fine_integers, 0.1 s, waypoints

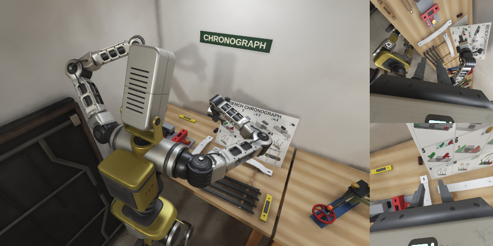R 544 -125 210, 45 2 -90, -7 -100 -5, 35. L 323 124 481, 12 -35 -93, 63 -70 35, 26. Base. Camera -330 -377 886, 69 38 -61, 48 -88 -1
54402,-12476,21008,-30210,1301,-7083,3474,32342,12373,48135,25872,9575,-83,2625,0,0,0

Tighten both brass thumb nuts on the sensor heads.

54371,-12450,21046,-30171,1463,-7106,3474,32199,12373,48168,25792,9667,-41,2625,3065,-159,-791
